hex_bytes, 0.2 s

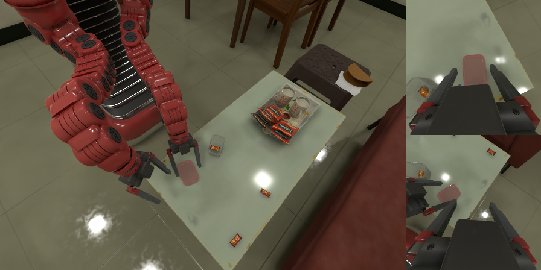R -87 565 145, 45 88 -12, -27 0 -96, 80. L -14 680 241, 21 86 -46, -91 0 -42, 80. Camera 724, 5 87 50, 100 -6 0

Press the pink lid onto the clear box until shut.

8008008008008008000017B180B89A8087FF7F300C
